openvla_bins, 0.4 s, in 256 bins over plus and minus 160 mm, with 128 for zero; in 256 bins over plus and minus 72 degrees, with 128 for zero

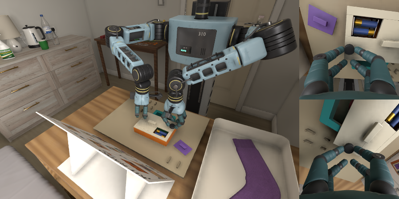R -41 72 745, -6 81 58, 0 58 -81, 20, tips 19 -18 130, 19 18 131, -19 10 129, -19 -11 129. L 110 104 693, 5 79 61, -89 -24 38, 20, tips 18 19 131, 19 -18 131, -19 -12 130, -19 10 130. Base. Camera 563, -4 -81 -59

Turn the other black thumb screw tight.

135 122 136 130 200 178 7 128 134 126 128 120 124 128 121 124 128 135 124 134 132 122 131 183 169 8 128 122 126 128 136 124 128 136 124 128 120 123 128 128 128
